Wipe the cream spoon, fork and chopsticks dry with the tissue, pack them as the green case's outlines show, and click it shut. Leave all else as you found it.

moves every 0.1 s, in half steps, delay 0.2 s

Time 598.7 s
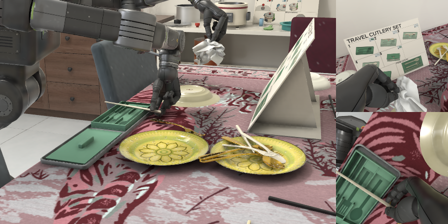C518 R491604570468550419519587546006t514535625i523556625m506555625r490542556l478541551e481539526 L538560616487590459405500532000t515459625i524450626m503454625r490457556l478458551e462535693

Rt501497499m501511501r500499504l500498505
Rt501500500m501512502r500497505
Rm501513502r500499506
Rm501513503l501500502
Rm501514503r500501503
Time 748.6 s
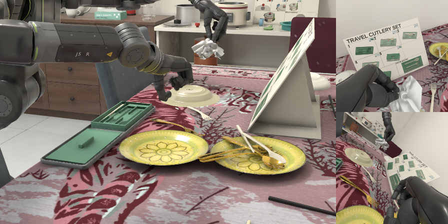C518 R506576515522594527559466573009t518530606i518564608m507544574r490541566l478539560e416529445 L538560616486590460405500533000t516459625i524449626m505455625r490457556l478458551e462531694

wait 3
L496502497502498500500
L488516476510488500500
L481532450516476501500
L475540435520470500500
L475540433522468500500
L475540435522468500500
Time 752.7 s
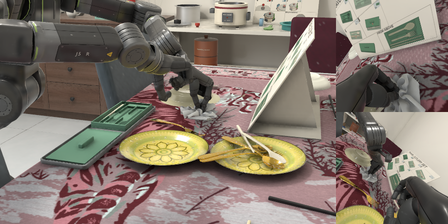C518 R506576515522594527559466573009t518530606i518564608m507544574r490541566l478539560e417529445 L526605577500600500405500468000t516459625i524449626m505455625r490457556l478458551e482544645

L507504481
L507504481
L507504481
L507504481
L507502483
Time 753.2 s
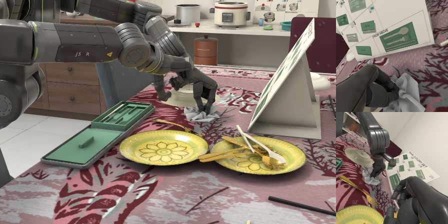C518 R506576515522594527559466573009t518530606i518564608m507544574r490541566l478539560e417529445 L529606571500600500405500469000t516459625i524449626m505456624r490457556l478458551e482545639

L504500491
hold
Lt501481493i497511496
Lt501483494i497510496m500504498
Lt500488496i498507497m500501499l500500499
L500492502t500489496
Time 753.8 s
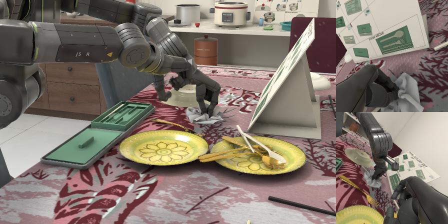C518 R506576515522594527559466573009t518530606i518564608m507544574r490541566l478539560e417529445 L530606568500600500405500469000t516459625i524449626m505456624r490457556l478458551e482545636

L500480502
L500464502l500500501
L498454502
L498440502t500488496e508466501
L498424502t500487496e510456502
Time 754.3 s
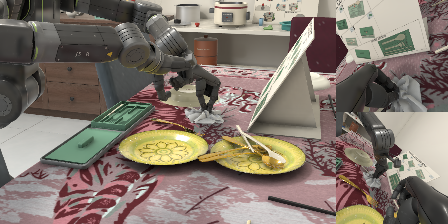C518 R506576515522594527559466573009t518530606i518564608m507544574r490541566l478539560e417529445 L530600568500600500405500469000t516460625i524450626m505456623r490457556l478458551e483542637

L499414504i498507498m500502500l501500500e509454504
L499412508e507456505
L502418521496506501500t500486495m500502499
L505432540490516500500i497508497
L509450563484522501500t500486495i497509497m500503498
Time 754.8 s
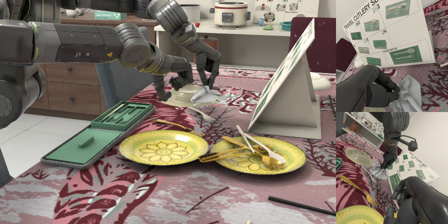C518 R506576515522594527559465573009t518530606i518564608m507544574r490541566l478539560e417528445 L530579570500600499405500470000t516459625i525449626m506456624r490457556l478458551e485531640

L511462575480528500500t500485495
L510468581480530500500t500484494i497510496m500504498
L510470581480530500500t501483493e462500611
L512472581478530500500t501482493i496510496m499504497e455500606
L512472583478530500500t501481492i496510496m499504497
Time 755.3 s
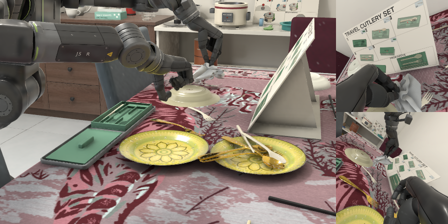C518 R506576515522594527559466573009t518530606i518564608m507544574r490541566l478539560e417529445 L533570588498598483400497494000t516459625i525450626m506457624r490457556l478458551e479530668

L512472581480530500500t501480492m499505497
L512472581480530500500i497511496
L514472582478530500500
L513472584478530500500
L508478567482524499500
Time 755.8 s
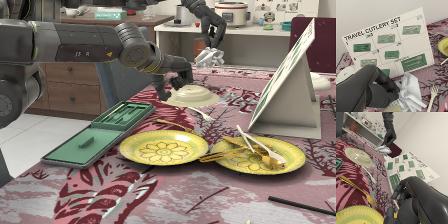C518 R506576515522594527559466573009t518530606i518564608m507544574r490541566l478539560e416529445 L537562608490593466402498522000t517459625i526450626m506457624r490457556l478458551e466532689

L502488533i495510496
L499496506498504500500
Lm499503498
hold
hold
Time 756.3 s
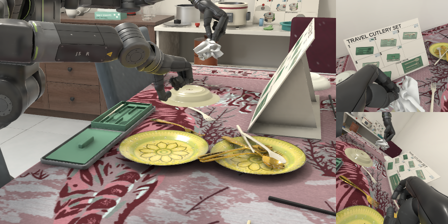C518 R506576515522594527559466573009t518530606i518564608m507544574r490541566l478539560e416529445 L538560616486590460406500533000t516459625i524449626m506459623r490457556l478458551e462533693

hold
hold
hold
hold
hold
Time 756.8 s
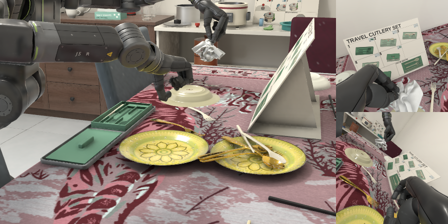C518 R506576515522594527559466573009t518530606i518564608m507544574r490541566l478539560e417529445 L538560616486591460405500533000t516459625i524449626m506459623r490457556l478458551e462533693

hold
hold
hold
hold
hold
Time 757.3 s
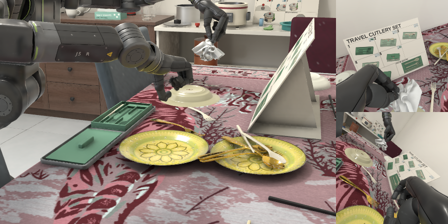C518 R506576515522594527559466573009t518530606i518564608m507544574r490541566l478539560e416529445 L538560616486591460405500533000t516459625i524449626m506459623r490457556l478458551e462533693

hold
hold
hold
hold
hold
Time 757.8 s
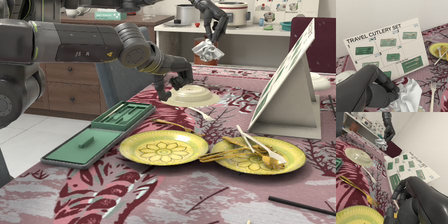C518 R506576515522594527559466573009t518530606i518564608m507544574r490541566l478539560e416529445 L538560616486591460405500533000t516459625i524449626m506459623r490457556l478458551e462533693

hold
hold
hold
hold
hold
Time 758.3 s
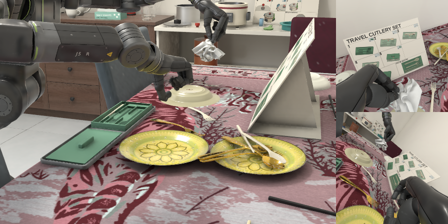C518 R506576515522594527559466573009t518530606i518564608m507544574r490541566l478539560e416529445 L538560616486591460405500533000t516459625i524449626m506459623r490457556l478458551e462533693

hold
hold
hold
hold
hold
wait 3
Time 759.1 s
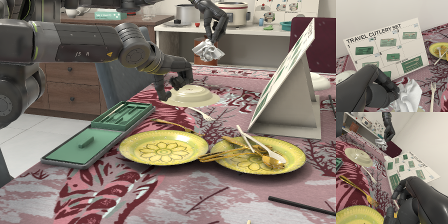C518 R506576515522594527559466573009t518530606i518564608m507544574r490541566l478539560e416529445 L538560616486591460405500533000t516459625i524449626m506459623r490457556l478458551e462533693

hold
hold
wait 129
Le499480504
Le499462508
Le499454508
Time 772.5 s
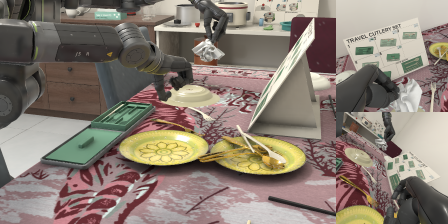C518 R506576515522594527559466573009t518530606i518564608m507544574r490541566l478539560e416529445 L538560616486590460406500533000t516459625i524449626m506459623r490457556l478458551e462532693

Le499454504
Le497452504
Le498454502
Le498456500
Le498456498
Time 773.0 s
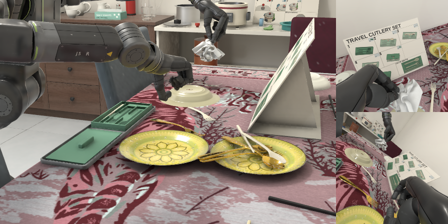C518 R506576515522594527559466573009t518530606i518564608m507544574r490541566l478539560e416529445 L538560616486591460406500533000t516459625i524449626m506459623r490457556l478458551e462519695

Le499452494
Le499454492
hold
hold
L500498502
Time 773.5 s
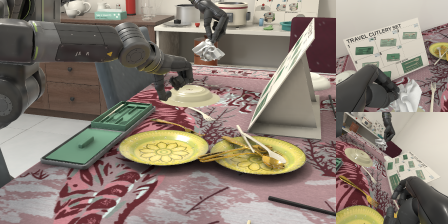C518 R506576515522594527559466573009t518530606i518564608m507544574r490541566l478539560e417528445 L538560616486591460405500533000t516459625i524449626m506459623r490457556l478458551e461509694

hold
hold
hold
hold
L494500499500502498500e500496500
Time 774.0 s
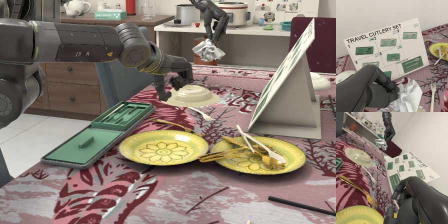C518 R506576515522594527559466573009t518530606i518564608m507544574r490541566l478539560e417528445 L538560616486591460405500533000t516459625i524449626m506459623r490457556l478458551e461509694

L476516488504510489500e495498505
L456532474510520479500e490504510
L445540468510526475500e490504510
L442544469510526475500e492506509
L444546470511526473500e495508507
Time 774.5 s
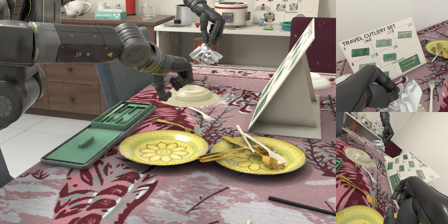C518 R506576515522594527559466573009t518530606i518564608m507544574r490541566l478539560e416528445 L532564612492593465410508542000t516459625i524449626m506459623r490457556l478458551e459509695

L445542468511528473500e497512506
L443542467511528473500e499518504
L443544467510526475500
L449546468509526473500
L461546471509526475500
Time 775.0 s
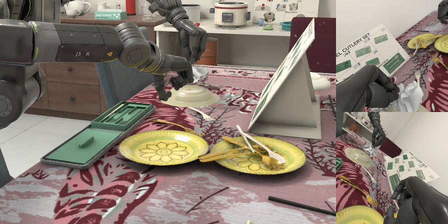C518 R506576515522594527559466573009t518530606i518564608m507544574r490541566l478539560e417529445 L519577604507597475426522564000t516459625i524449626m506459623r490457556l478458551e459513697

L478550474507516485500
L494552475
L506552477
L514550478
L521540475
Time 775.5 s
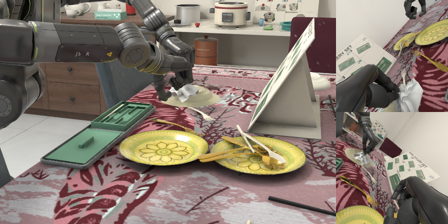C518 R506576515522594527559466573009t518530606i518564608m507544574r490541566l478539560e417529445 L513590597517596479440527575000t516459625i524449626m506459623r490457556l478458551e462526694

L523532472
L524524470
L524520470
L521516471
L519514475
